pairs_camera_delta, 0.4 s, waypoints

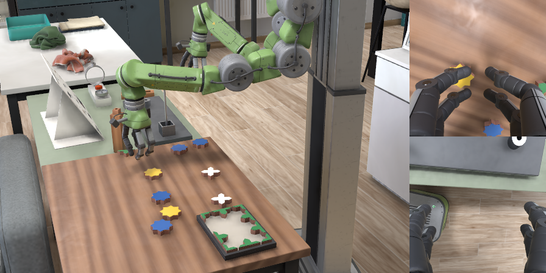R -49 -246 2320, -17 88 45, -41 -48 77, 126, tips 18 -74 147, 18 74 147, -18 74 147, -18 -74 147. L -203 48 1799, 4 91 41, -64 -29 71, 18, tips 18 17 146, 18 -17 147, -18 -17 146, -18 17 147. Base. Camera 852, -3 -91 -41

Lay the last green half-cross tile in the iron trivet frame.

R: position x=+0 y=+0 z=+1 | L: position x=-58 y=-39 z=+124 rotation rx=+1.3 ry=+24.4 rz=+11.1 grip=+1 thumb thumb_x=+0 thumb_y=-1 thumb_z=+0 index index_x=+0 index_y=+0 index_z=+0 middle middle_x=+0 middle_y=+0 middle_z=+0 ring ring_x=+0 ring_y=+0 ring_z=+0 | base forward=+0 left=+0 turn_left=+0.0
